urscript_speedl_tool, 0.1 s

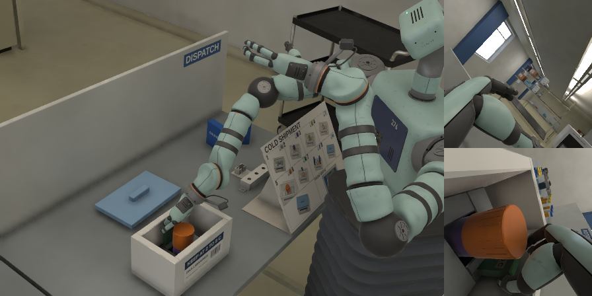R -70 1080 1240, -37 90 24, -60 -4 -80, 25, tips 13 14 104, 13 66 105, 5 37 53. L 133 458 1125, -43 -8 90, 90 9 43, 81, tips 13 10 103, 18 -89 104, 3 -89 105. Base. Camera 2036, 4 54 84, 100 -7 0

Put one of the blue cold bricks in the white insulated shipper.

speedl(in_tool([-0.002, -0.002, -0.023, 0.00, 0.00, 0.00]), a=5) # right
rq_move(171) # right
set_thumb([0.001, -0.019, 0.000]) # right
set_index([-0.001, 0.014, 0.000]) # right
set_middle([0.000, 0.000, 0.000]) # right
speedl(in_tool([0.000, 0.000, 0.000, 0.00, 0.00, 0.00]), a=5) # left
rq_move(0) # left
set_thumb([0.000, 0.000, 0.000]) # left
set_index([0.000, 0.000, 0.000]) # left
set_middle([0.000, 0.000, 0.000]) # left
set_base([0.000, 0.000, 0.00])
